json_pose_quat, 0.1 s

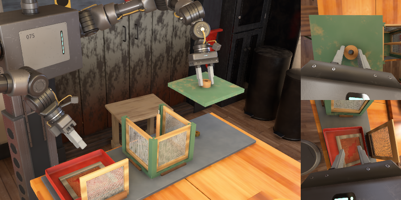R 496 -139 1043, 50 32 -81, 87 -21 45, 40. L 665 381 1162, 38 -20 -91, -47 -88 0, 38. Base. Camera 1292 -702 1714, -58 68 -46, 75 66 2
{"right": {"position": [0.496, -0.139, 1.043], "rotation": [0.048, 0.714, 0.628, 0.307], "gripper": 0.040}, "left": {"position": [0.665, 0.381, 1.162], "rotation": [0.051, 0.948, -0.234, 0.211], "gripper": 0.038}, "base": [0.000, 0.000, 0.000]}

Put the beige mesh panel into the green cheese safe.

{"right": {"position": [0.531, -0.146, 1.089], "rotation": [0.003, 0.730, 0.625, 0.276]}, "left": {"position": [0.664, 0.381, 1.163], "gripper": 0.000}}
